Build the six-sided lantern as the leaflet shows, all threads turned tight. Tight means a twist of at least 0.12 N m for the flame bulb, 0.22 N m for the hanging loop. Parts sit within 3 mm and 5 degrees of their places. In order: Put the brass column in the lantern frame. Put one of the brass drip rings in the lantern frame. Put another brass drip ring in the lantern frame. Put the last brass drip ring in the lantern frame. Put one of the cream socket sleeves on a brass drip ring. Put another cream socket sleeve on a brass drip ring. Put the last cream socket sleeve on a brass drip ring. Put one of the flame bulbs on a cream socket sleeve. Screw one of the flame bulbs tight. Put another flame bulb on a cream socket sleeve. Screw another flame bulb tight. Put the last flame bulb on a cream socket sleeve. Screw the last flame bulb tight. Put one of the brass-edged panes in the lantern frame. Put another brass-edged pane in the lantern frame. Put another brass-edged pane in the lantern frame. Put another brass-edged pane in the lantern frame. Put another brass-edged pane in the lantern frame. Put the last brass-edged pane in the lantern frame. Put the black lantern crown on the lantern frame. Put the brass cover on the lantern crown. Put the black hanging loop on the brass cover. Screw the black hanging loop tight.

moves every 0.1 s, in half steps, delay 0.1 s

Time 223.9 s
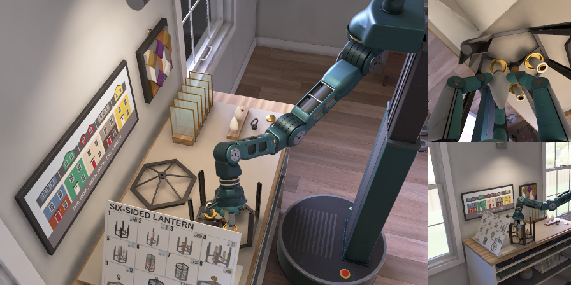C546 R506791444499600505510495599029t500477651i519511652m480511651e559750497

R500500500500552504500
Rt500514494
R500502500500506500500
hold
Rt500513495i484490492m516490492
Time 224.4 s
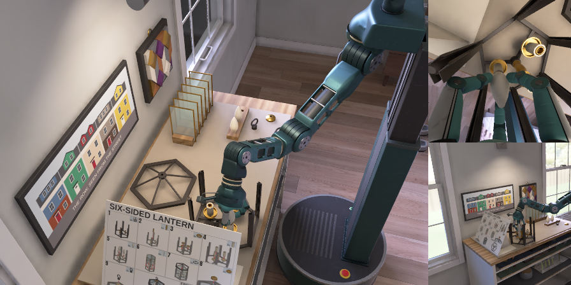C546 R506790444499600504532496595028t500477651i519511652m480511651e561753497

Rt500506498i493496497m507495497
Rt500499500i501500500m500500501
Rm499500500
Rt500498500i501501500m499501500
Rt500498500i502501500m498501500
Rt500498500m498501500
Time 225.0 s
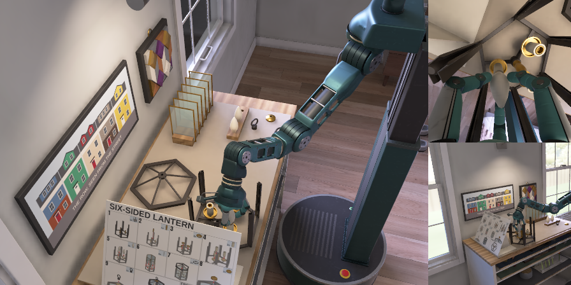C546 R506791444499600505533496594034t500474652i521512652m478512652e562753497

Ri502501500
Ri502501500
Rt500499500i502501500m498501500
R500498500t500498500i502501500
R500480500
R500452500m499501500
R500422500t500499501
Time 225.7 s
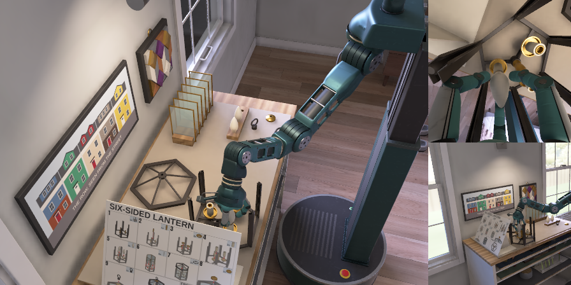C546 R506788444499600505533496594040t500472652i525514652m476514652e561751496

R500402500
R496400498502494504500
R492412498504486510500
R490428496506478516500
R488446494508472520500
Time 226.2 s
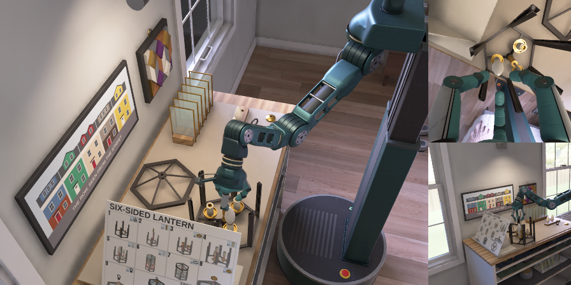C546 R505764443493600506526496596041t500471653i525514652m475514652e557740492

R486456496510470524500
R484460498510470524500
R482462498510472522500
R480466500510472522500
R478468504510472524500
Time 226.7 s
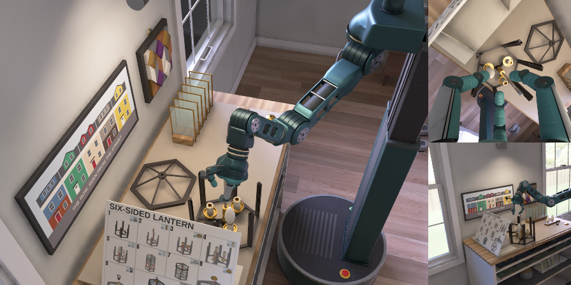C546 R500752442470595510501489599041t500471653i525514652m475514652e557735488

R474472508512472524500
R472476512514472522500
R470480516516472522500
R466486520516474522500
R464492524518474522500
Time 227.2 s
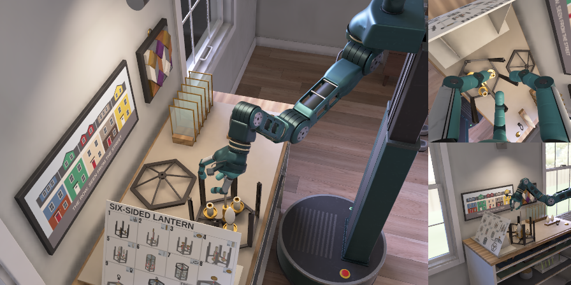C546 R492745445448585511478475594041t500471653i525514652m475514652e556735489

R462498530520474520500
R460502534520474520500
R458506538522476518500
R458510540522476518500
R460514544524474516500
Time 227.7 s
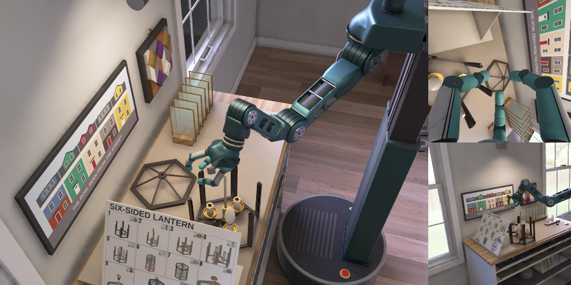C546 R481745454431571511464452580041t500471653i525514652m475514652e554738494

R462516546524474516500
R462518548526474516500
R464522550526474514500
R466524552526474512500
R468524552526474510500
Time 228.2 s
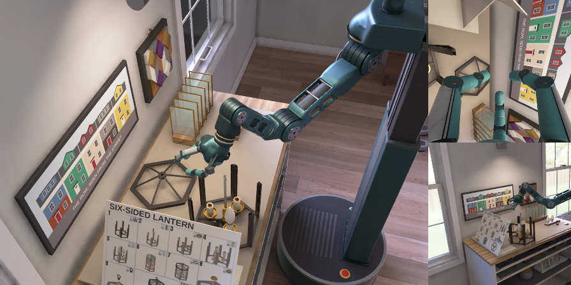C546 R470750468419559508455430556041t500471653i525514652m475514652e553745501

R470524554526474510500
R474524554526474510500
R478528556526474508500
R482528554526474506500
R488518538518480504500
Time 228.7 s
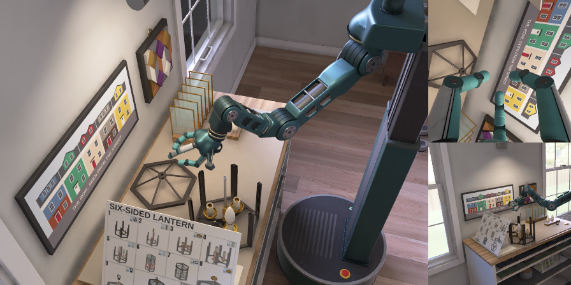C546 R463757482414551501451417525041t500471653i525514652m475514652e552752511

hold
hold
hold
hold
hold
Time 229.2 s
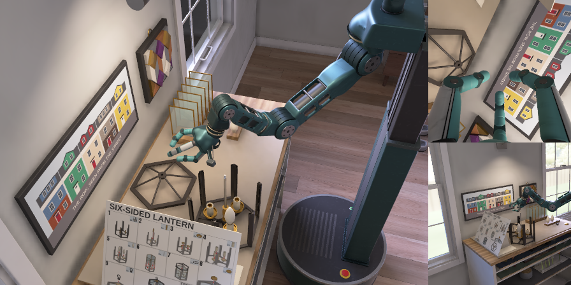C546 R462758485413550498451415517041t500471653i525514652m475514652e552753512

hold
R500498500
hold
hold
R496510522510488502500
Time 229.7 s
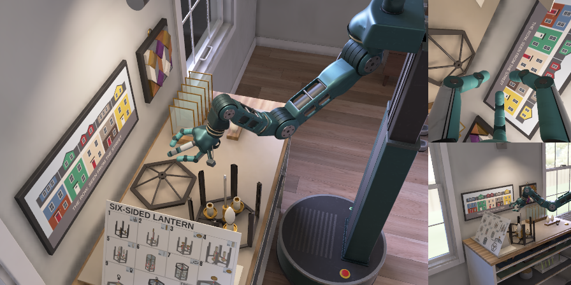C546 R462758485413550498451415517041t500471653i525514652m475514652e552753512

R492522546520476506500
R492526558526472506500
R494526558526472504500
R498524556526470502500
R502524554526470502500
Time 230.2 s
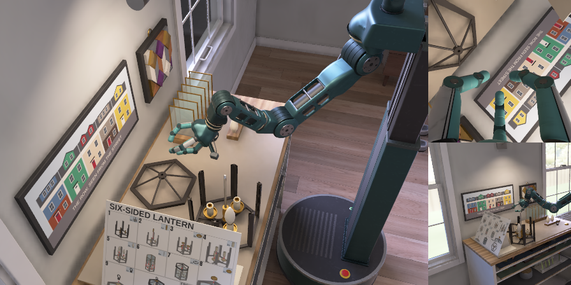C546 R461764499414548487453413486041t500471653i525514652m475514652e554759521

R506524552524472502500
R510524554524472502500
R512520556526472500500
R514520556526472500500
R516518554526472498500
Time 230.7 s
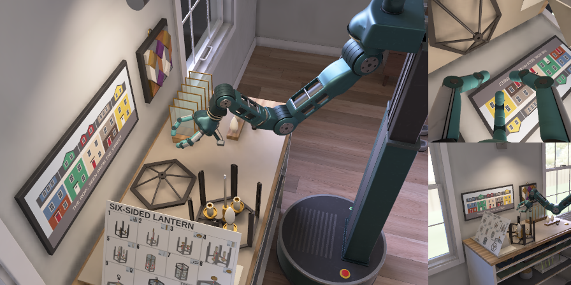C546 R464770513418552476462419454041t500471653i525514652m475514652e556765529

R520518554526472498500
R522514556528472498500
R526514558528472496500
R528510558526472496500
R530510558526474494500
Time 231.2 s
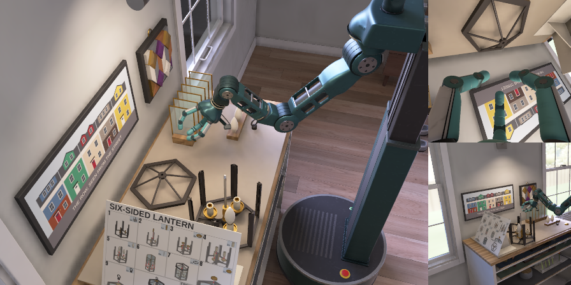C546 R471774528428562469476435428041t500471653i525514652m475514652e559769537

R530510560528474494500
R532510560528474492500
R536510562528474490500
R540508564528476490500
R542508566528478488500
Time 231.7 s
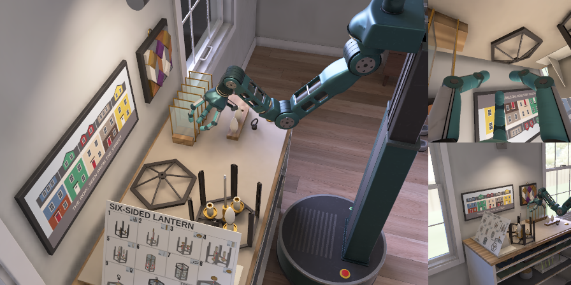C546 R481777545441575471491458410041t500471653i525514652m475514652e562771544

R544510566528478486500
R546512568528478484500
R548514570526478482500
R552514570524478478500
R554516570524480476500
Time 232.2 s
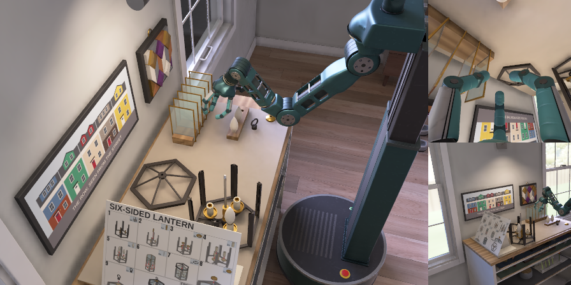C546 R495781564459589480506481402041t500471653i525514652m475514652e565773550

R558520570522482474500
R560524570520482472500
R562526566518482470500
R560526564514484470500
R552526554510488474500
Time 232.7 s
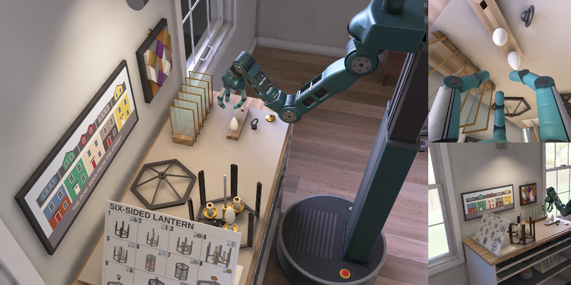C546 R512787582486599492519494402041t500471653i525514652m475514652e569775556

R542526540508490478500
R526528522506494486500
R512526510504498494500
R504518502
R500506500500500500500
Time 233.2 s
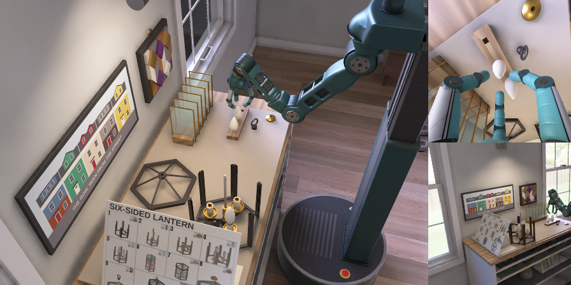C546 R519794588498600495523496403041t500471653i525514652m475514652e573777557

hold
hold
R500534502t500497500i503502501m497502501
R502566502
R502566502i503502500
R500548502m499501500
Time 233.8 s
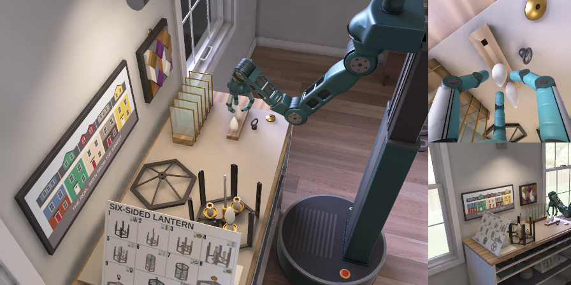C546 R519803589498600495524495403046t500468653i527516653m473516653e577780556

R500534500
R500524500
R500512500
hold
hold
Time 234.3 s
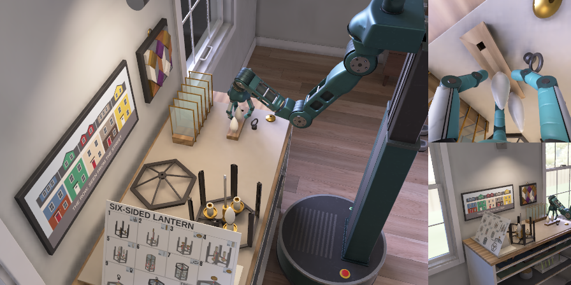C546 R519810589498600495524496403048t500468653i528516652m472516653e580782555

R500498500500498500500t500504500i498499500m503498500
Rt500506500i496498500m505497500
R500500500
Rt500506500i496498500m505497500
Rt500506500i496498500m505497500
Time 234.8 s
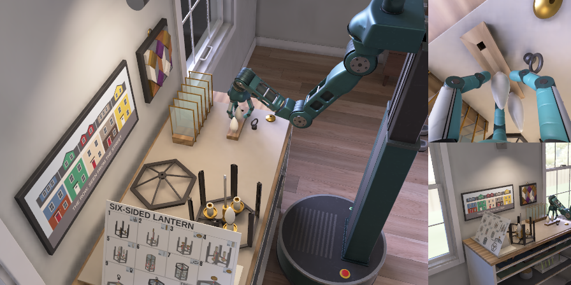C546 R519810589498600495524496403037t500474653i525514652m477513653e580782555

Rt500506500i496498500m505497500
Rt500506500i496498501m505497500
Rt500500499i499499500m500500499
Rt500504498i496498498m506497497
Rt500508496i492495496m510494495
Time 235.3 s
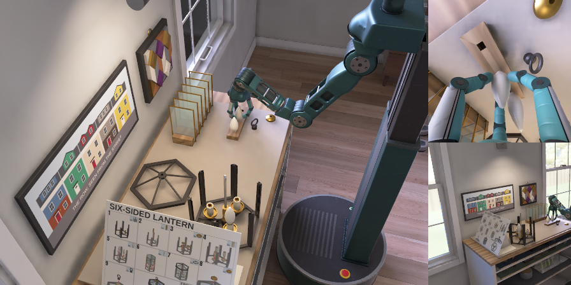C546 R519810589498600495524496403032t500477653i522513653m479512653e580782555

R500496500
R500472500i493496497
R498442498
R486420492500494500500
R474408480502486500500
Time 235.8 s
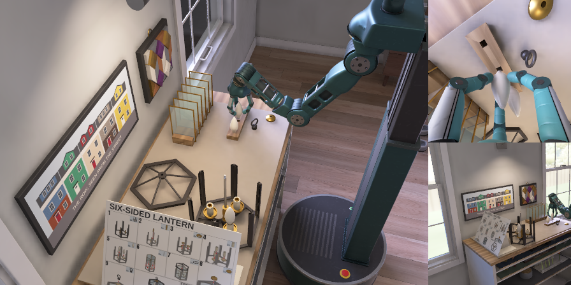C546 R518799588498600495526496404030t500478652i521512652m480512653e575779556

R456414460502478500500
R444428442502470498500
R442442428502466498500
R445452416502464498500
R451460408500464498500
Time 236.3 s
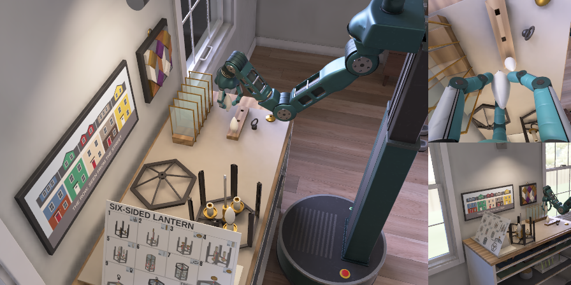C546 R504780572500600497551498414030t500478652i521512652m480512653e560768551

R455464404498464500500
R461466402498466500500
R465470400498466498500
R471472398498466498500
R475472396498464500500
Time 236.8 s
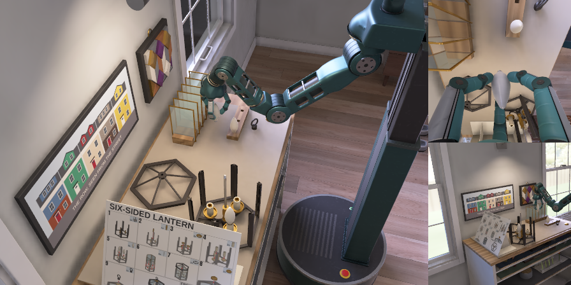C546 R493772545503600497576496435030t500478652i521512652m480512653e551760538

R479470394498466500500
R483470394498466500500
R485472394498466500500
R489472392498466500500
R491470392500466502500
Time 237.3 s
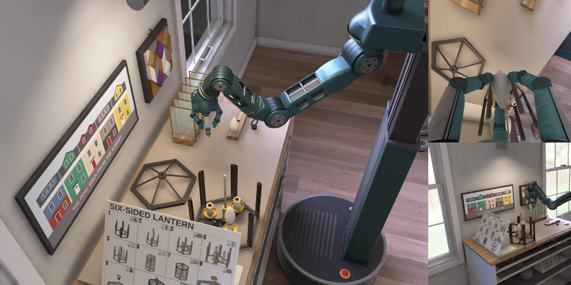C546 R488764517505600497593495463030t500478652i521512652m480512653e547751523

R495472392498466502500
R497472392498466502500
R499474392498466504500i492496496
R497478392496466504500
R499484392496466504500
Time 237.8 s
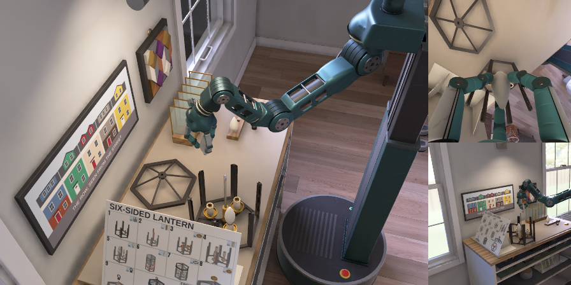C546 R486757487503600498600497495030t500478652i521512652m480512653e547742509

R503500394496464502500
R511522400498462500500t500508497i491495497m510494496
R519550416500466498500t500509497i490495496m511493495
R520572436500472498500i490494496m512493495
R514578466500482498500
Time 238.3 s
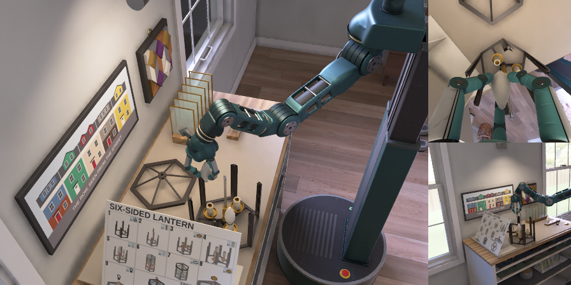C546 R488766462505600499596496526030t500479653i521512652m480512653e551739499

R504568490
R500552500t500508497i491495497m510494496
R500538502t500506497i493496497m508495496
R500520502
Rm508495496
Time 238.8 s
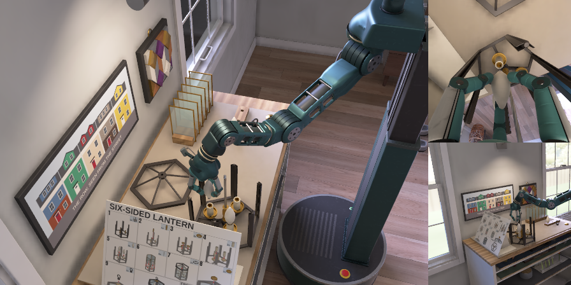C546 R489779461505600499596495529030t500478652i521512652m480512653e554746500

Rm508495497
hold
R502502502
R502518500498500500500
R502534500
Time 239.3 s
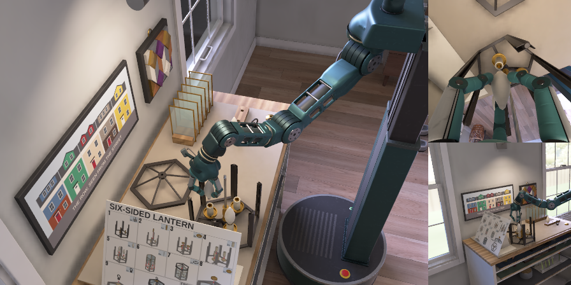C546 R489780461505600498596496529030t500478652i521512652m480512653e554747500

R500536500
R500530500
R500522500
R500516500
R500512500
